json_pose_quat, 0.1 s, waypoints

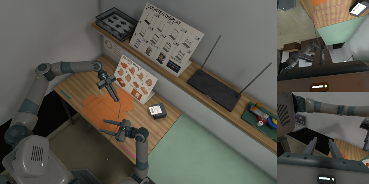R 438 -11 1225, -33 90 -30, 93 36 6, 53. L 631 56 1235, -13 -81 -58, 99 -16 0, 11. Base. Camera 137 -395 2308, 49 29 -82, 64 -76 11
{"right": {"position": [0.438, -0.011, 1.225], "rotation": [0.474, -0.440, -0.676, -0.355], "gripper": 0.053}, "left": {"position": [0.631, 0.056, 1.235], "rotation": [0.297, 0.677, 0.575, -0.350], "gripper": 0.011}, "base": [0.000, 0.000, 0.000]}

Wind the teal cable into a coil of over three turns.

{"right": {"position": [0.489, -0.001, 1.201], "rotation": [0.422, -0.516, -0.634, -0.392]}, "left": {"position": [0.622, 0.052, 1.305], "rotation": [0.297, 0.677, 0.574, -0.351], "gripper": 0.000}}
